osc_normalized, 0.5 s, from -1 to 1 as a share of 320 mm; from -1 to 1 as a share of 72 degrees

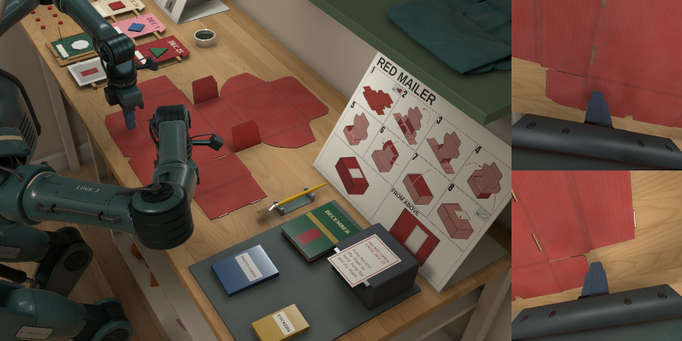R 376 -213 27, 1 1 -100, -3 -100 -1, 0. L 383 72 31, 0 0 -100, -3 -100 0, 0. Base. Camera 16 -1075 965, 39 61 -68, 84 -54 0

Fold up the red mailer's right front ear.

[-0.012, -0.002, -0.012, -0.003, -0.002, -0.001, 1.00, -0.010, -0.004, -0.015, 0.005, -0.001, -0.001, 0.99, 0.000, 0.000, 0.000]
